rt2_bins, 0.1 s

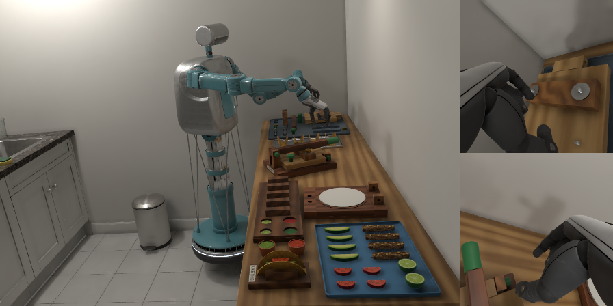R 703 -375 222, 4 16 -99, 97 -25 -1, 28, tips 14 17 124, 15 77 125, 6 43 74. L 554 419 143, 1 7 -100, -55 -83 -6, 28, tips 16 -17 107, 16 -76 107, 6 -44 74. Base. Camera 950 -2261 734, -34 89 -31, 94 32 -11

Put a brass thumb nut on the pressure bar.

0 128 128 128 128 128 128 180 128 128 128 128 128 128 128 128 128 128 128 128 128 128 128 180 128 128 128 128 128 128 128 128 128 127 127 128
